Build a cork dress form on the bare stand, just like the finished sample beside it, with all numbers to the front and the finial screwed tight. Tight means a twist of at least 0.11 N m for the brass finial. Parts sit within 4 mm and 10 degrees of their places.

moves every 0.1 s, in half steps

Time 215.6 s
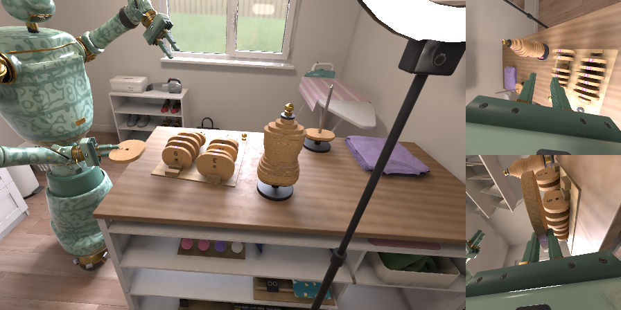C532 R387631464597499522501600500016e306594396 L446542492560570461432570521029e378518575

R517452506498538499500
R520450505500538500500
R522450506500538500500e529540537
R522450506500538500500e534544546
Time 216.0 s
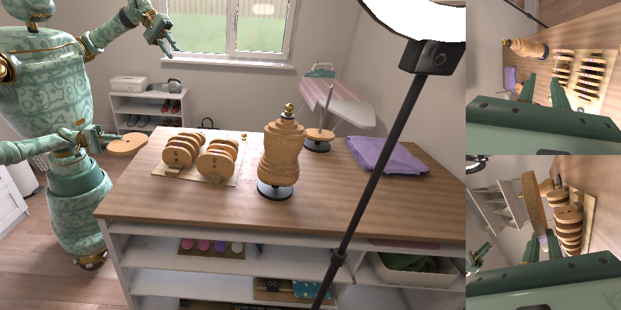C532 R392621465600499495501600499016e310601402 L446542492560570461432570521029e378518575

R522450506500538500500e532550554
R521450503500538500500e533552563
R521448503500538500500
R521450503501536498500
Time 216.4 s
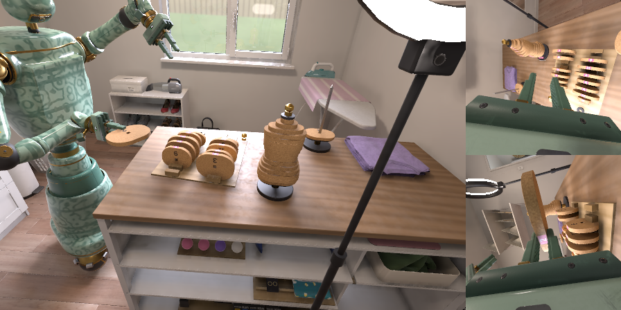C532 R397611466595500468499600500016e317612414 L446542492560570461432570521029e378518575

R519458502501532498500
R513470501501522498500
R504486502500512500500
R499494502
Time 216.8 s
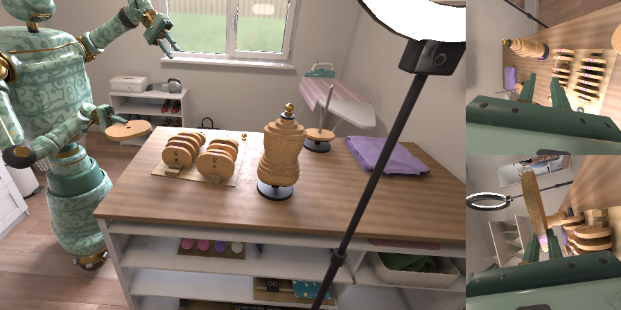C532 R399606466589501455499600500016e321618426 L446542492560570461432570521029e378518575

hold
R500498500
B500501499
B500505498
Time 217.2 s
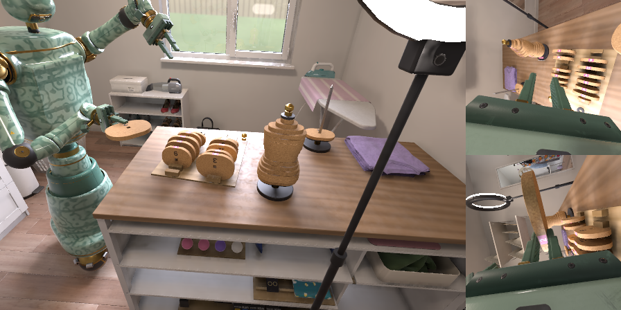C532 R399606466589500455500600500016e321618426 L446542492560570461432570521029e378518575

B499511495
B498516492
B498521489
B498527486
